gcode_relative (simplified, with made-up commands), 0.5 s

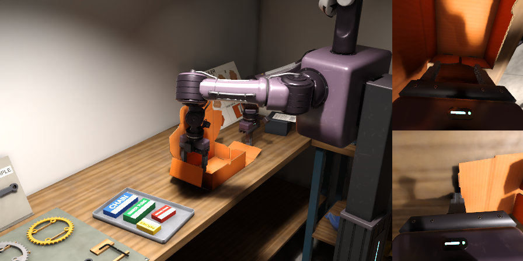R 539 -188 875, 0 -1 -100, -13 99 -1, 0. L 493 211 932, 2 0 -100, -99 -14 -2, 84. Base. Camera -602 1311 1770, 64 -65 -41, -71 -70 1

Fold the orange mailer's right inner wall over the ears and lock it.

T1 G91 G1 X-4.8 Y33.5 Z36.4 A0.0 B0.0 C0.0 S0.1
T2 G91 G1 X0.0 Y0.0 Z0.0 A0.0 B0.0 C0.0 S85.2
